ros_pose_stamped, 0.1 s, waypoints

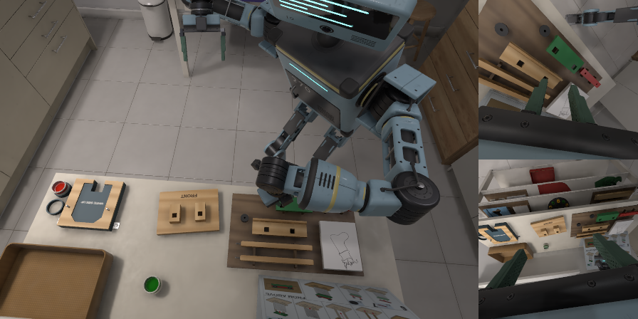R 396 -256 386, 34 44 -83, -80 60 -1, 110. L 470 225 204, -29 11 -95, -92 23 31, 35. Base. Camera 788 373 973, -34 -38 -86, -76 64 1
right_pose: {position: {x: 0.3964, y: -0.2558, z: 0.3862}, orientation: {x: -0.429, y: 0.855, z: 0.127, w: 0.262}}
right_gripper: {position: 0.1100}
left_pose: {position: {x: 0.4701, y: 0.2255, z: 0.2037}, orientation: {x: 0.604, y: -0.781, z: -0.134, w: 0.082}}
left_gripper: {position: 0.0355}
base: {forward: 0.0000, left: 0.0000, turn_left: 0.000}

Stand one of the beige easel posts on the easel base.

right_pose: {position: {x: 0.3968, y: -0.2546, z: 0.3863}, orientation: {x: -0.430, y: 0.855, z: 0.126, w: 0.262}}
left_pose: {position: {x: 0.5043, y: 0.2634, z: 0.1556}, orientation: {x: 0.794, y: -0.573, z: -0.202, w: 0.011}}
